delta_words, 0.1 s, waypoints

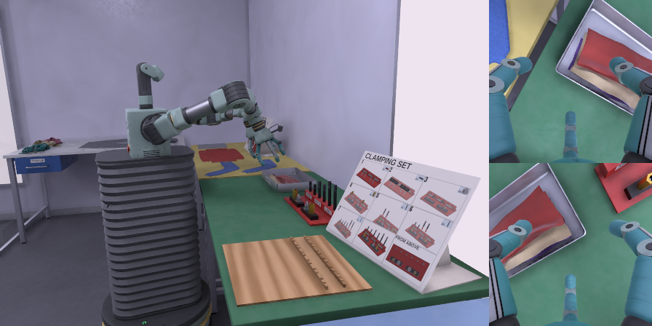R 129 324 1647, 42 91 -6, -71 29 -64, 108, tips 0 -62 147, 53 31 147, -53 31 147. L 82 323 1891, 37 91 20, 89 -29 -34, 108, tips 0 62 147, 54 -31 147, -54 -31 147. Base. Camera 486, -1 20 98, 100 3 0

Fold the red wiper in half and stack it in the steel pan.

R left 46 up 29 near 17 tipaway 1 tipright 4 open 1t500500500i500500500m499501500 L left 50 up 30 tipright 4 open 1t500500500i499500500m499499500 B500500500
